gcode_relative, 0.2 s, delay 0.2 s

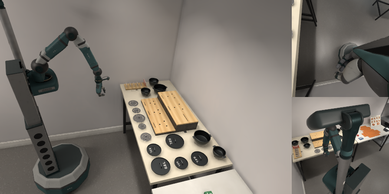R 505 -91 200, 55 28 -79, -69 -38 -62, 9, tips 16 36 122, 23 60 124, 6 61 124. Base. Camera 17 -1439 1151, 48 67 -57, 84 -54 7

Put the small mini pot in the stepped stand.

G91 G1 X0.2 Y0.4 Z0.0 A0.0 B0.0 C0.0 S22.0
